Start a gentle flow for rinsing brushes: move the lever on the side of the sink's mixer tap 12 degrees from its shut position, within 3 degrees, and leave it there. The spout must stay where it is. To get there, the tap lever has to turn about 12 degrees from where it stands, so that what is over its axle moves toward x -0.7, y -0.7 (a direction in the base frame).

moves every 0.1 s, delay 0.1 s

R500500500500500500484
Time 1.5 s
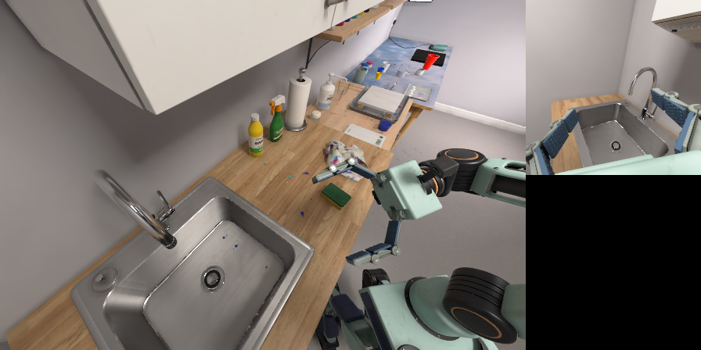C551 R530572286406510468467459585138e643537240

R494502502499501499500
R484506506498503497469
R472511512497505494500
R462515518495508491472
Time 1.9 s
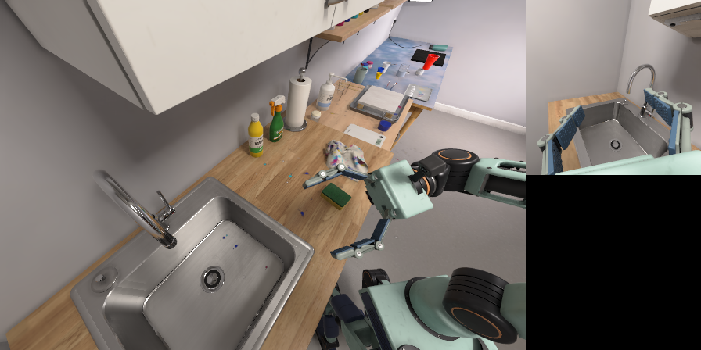C551 R525574288405512470468462587112e641536242

R457518521495509490500
R457519521495510490474
R456519522494510490500
R457519522494510490474
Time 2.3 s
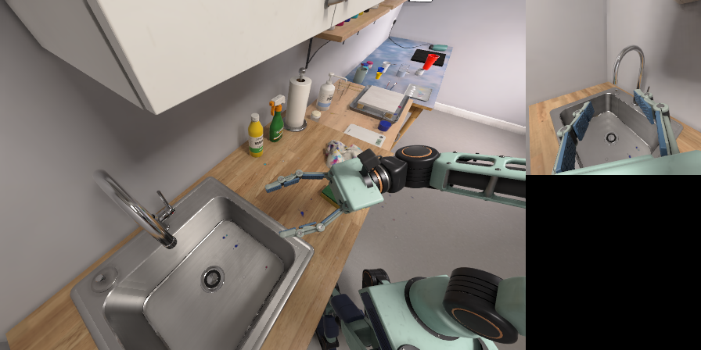C551 R507582297405524481475474593080e632534251

R456520523495510489500
R457519522495510490476
R457519522495511490500
R457519522495511490481
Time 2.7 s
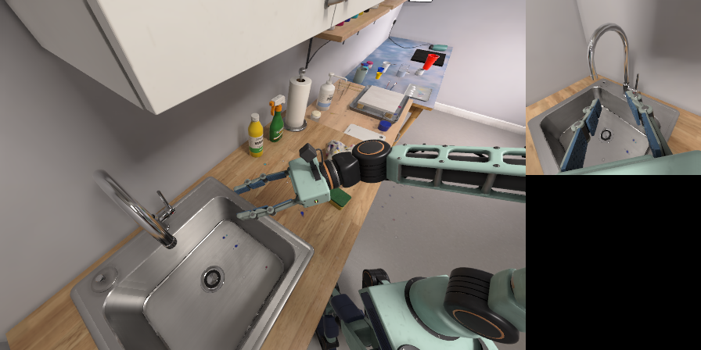C551 R490589306407536490483484597054e619533262

R456519522494510490500
R456519521494510490500
R456517520495510490500
R454516519495510490500
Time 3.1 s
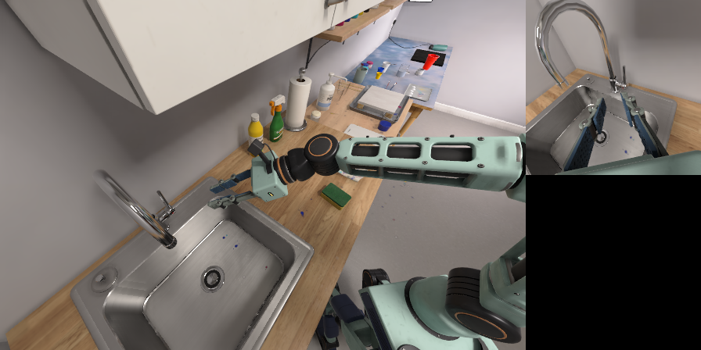C551 R470597315413550498496495600035e603537273

R453515518495510490500
R453514516495510490500
R456511513496510491500
R462509510497509493500
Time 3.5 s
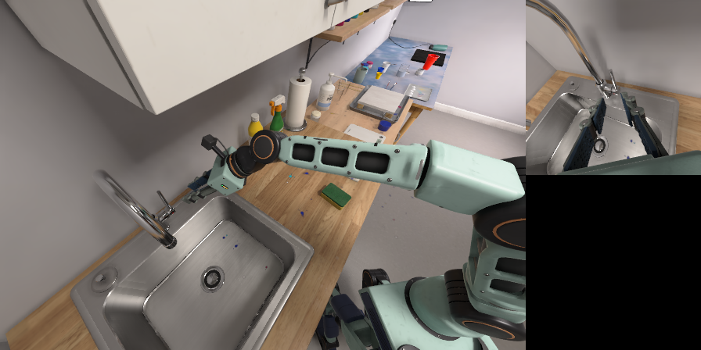C551 R447604323424564505511504599035e581546278

R471505507498507495500
R479503505498505496500
R487502502
R495501501500501500500
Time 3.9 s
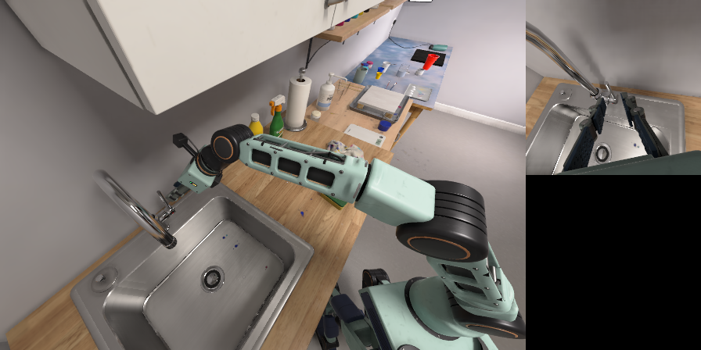C551 R436607326430571509520507598035e564559279

hold
hold
R498500500
R494502499
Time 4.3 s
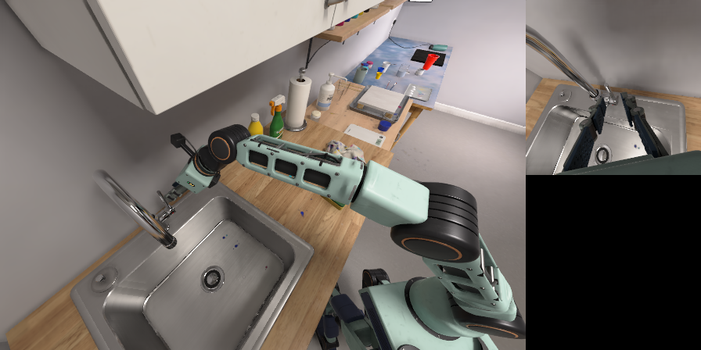C551 R435607326430571509520507598035e562561279

R489506498
R483509498
R479511499
R480511501
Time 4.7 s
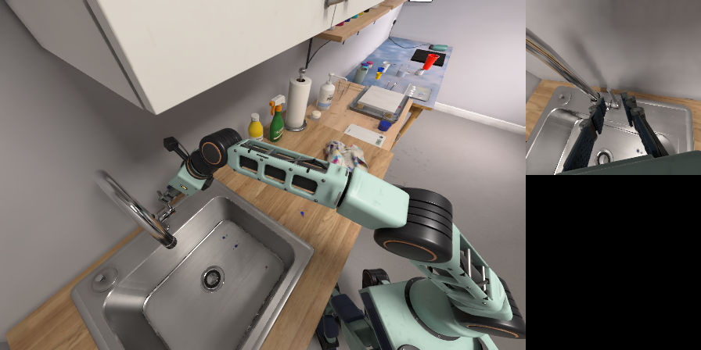C551 R429610325430571509520507598035e558565280

R483510502
R487506502
R491504501
R496502501
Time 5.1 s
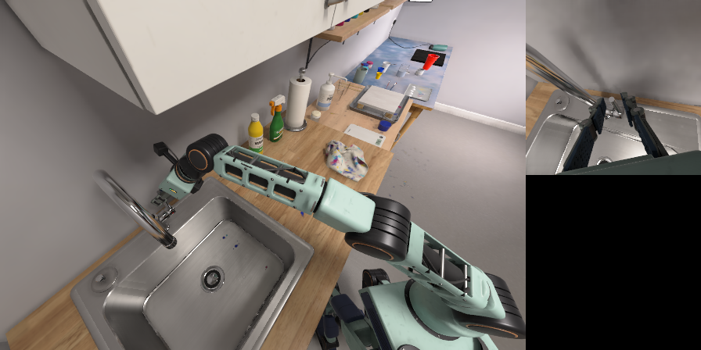C551 R422613325430571509520507598035e551576283

hold
hold
R500500500500500500472
hold
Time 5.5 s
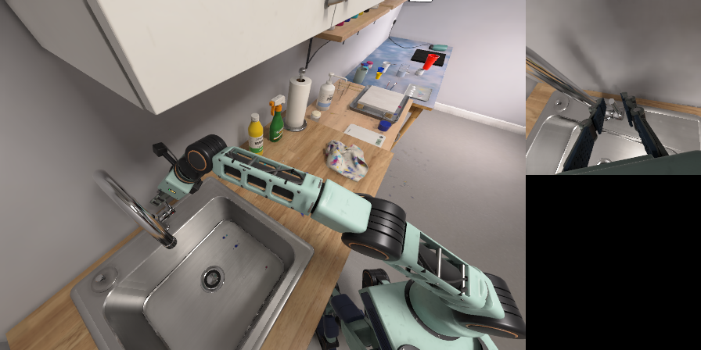C551 R422614326430571509520507598035e550577283

hold
hold
hold
hold
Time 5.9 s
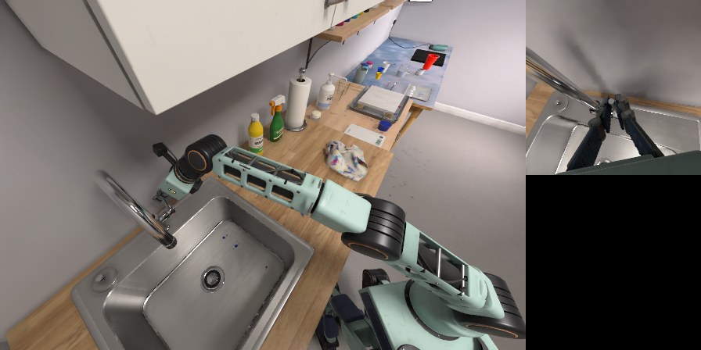C551 R422614326430571509520507598011e550578283

hold
hold
R501499499501500502500
R503499497502500503500
R505500495504500505500
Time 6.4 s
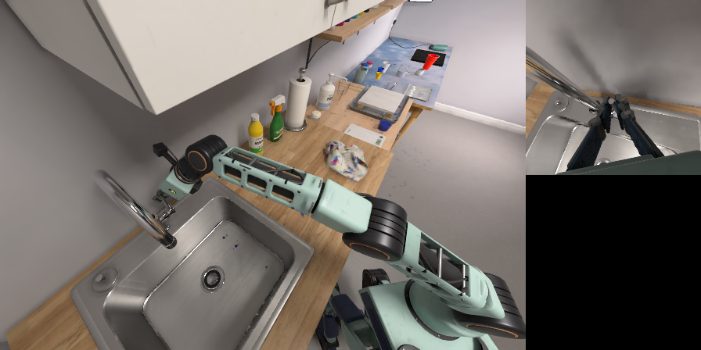C551 R422614326429570510520507598011e551576283

R508500493505500506500
R509501492505499506500
R509501492505499505500
R507502493503500504500
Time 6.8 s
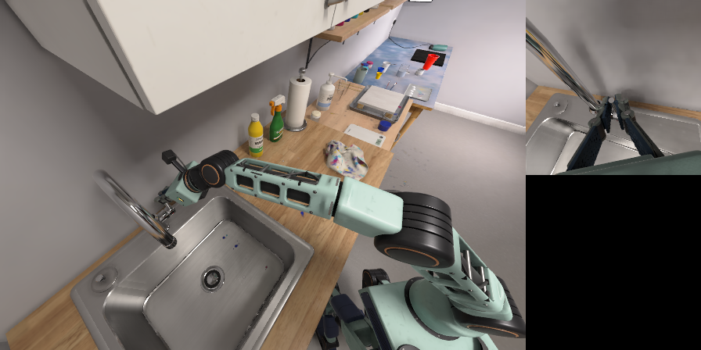C551 R424614324422561515520501598011e558564278

R506501494502500503500
hold
hold
R502501497
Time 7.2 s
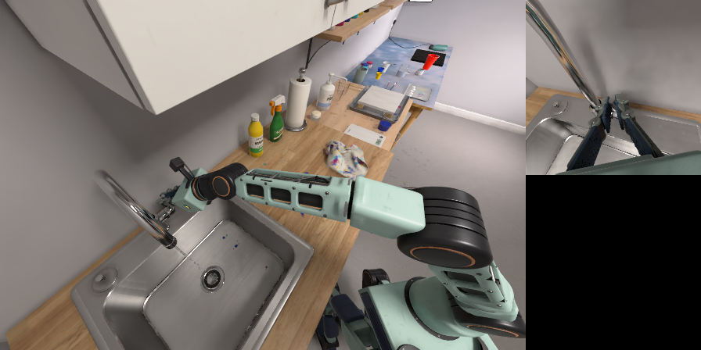C551 R426615323419555518521497598011e562560276

hold
R502501497499499499523
R501500498
R500499500
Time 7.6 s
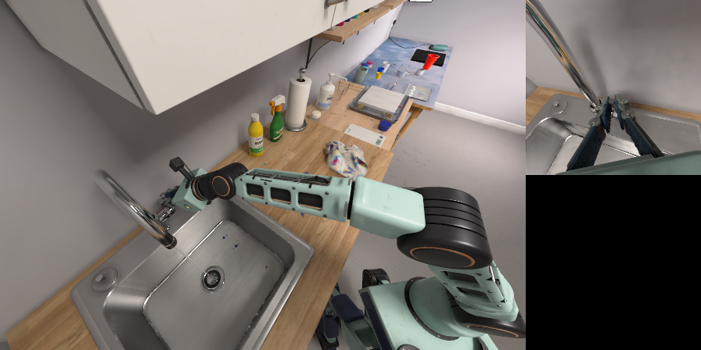C551 R426615323419556518520498598014e562560276

R499499501
R500498501
R501496500
R502494500
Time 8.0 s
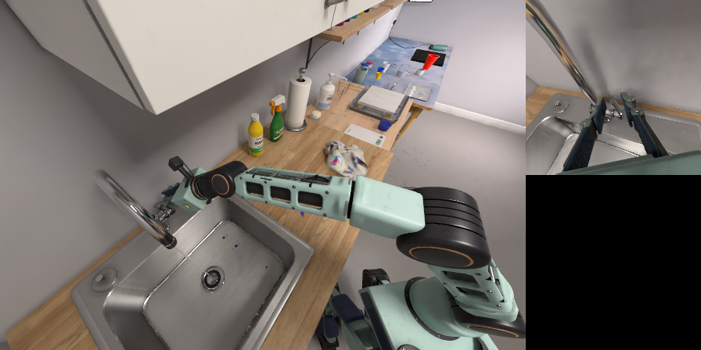C551 R426614322419556517520498598034e562560277

R507492499500500499500
R513491499499500497506
R522490500499501495500
R531491500498501493516
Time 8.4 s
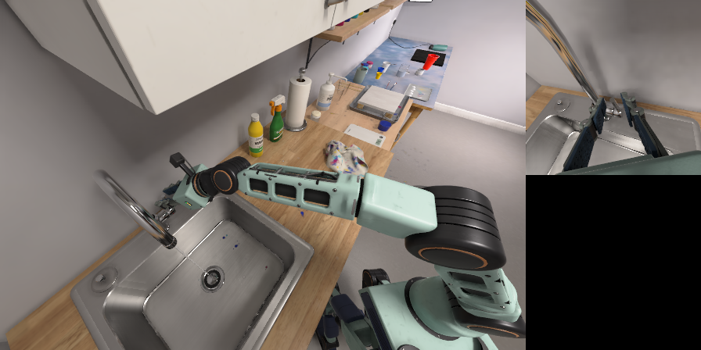C551 R429611322420558517520498598034e564558276

R540491500498500492500
R547492503497500490515
R551493503497501489500
R551494503497501490524
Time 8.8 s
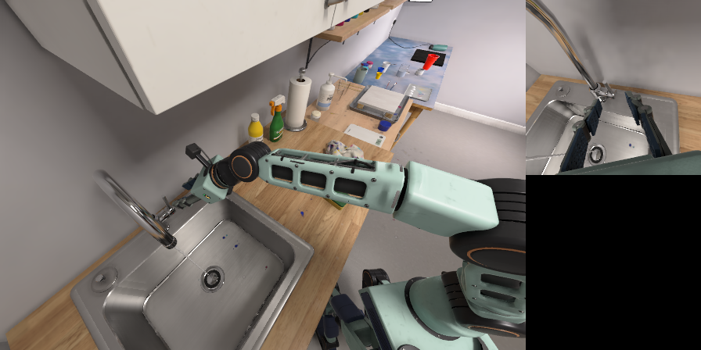C551 R446607322427567515520499598056e574549273

R540496502498501492500
R528499502498500493500
R514500500
R505500501500500498500
